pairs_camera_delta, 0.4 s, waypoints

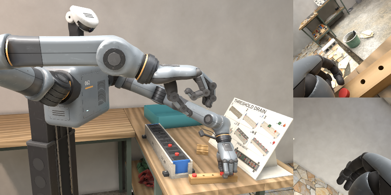R 117 19 568, 49 84 25, 86 -51 0, 31, tips 17 23 124, 26 71 124, 6 70 124, -13 40 66. L 325 327 1023, 0 98 18, -10 -18 98, 15, tips 17 -24 107, 26 -68 109, 6 -44 74, -13 -41 66. Base. Camera 565, 0 -98 -21

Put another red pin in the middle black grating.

R: position x=+0 y=-1 z=+0 thumb thumb_x=+0 thumb_y=+0 thumb_z=+0 index index_x=-1 index_y=-1 index_z=+0 middle middle_x=+0 middle_y=+0 middle_z=+0 ring ring_x=+0 ring_y=+0 ring_z=+0 | L: position x=-2 y=+0 z=+2 grip=-2 thumb thumb_x=+0 thumb_y=-2 thumb_z=+0 index index_x=-1 index_y=+3 index_z=+0 middle middle_x=+0 middle_y=+0 middle_z=-1 ring ring_x=+0 ring_y=+0 ring_z=-1 | base forward=+0 left=+0 turn_left=+0.0
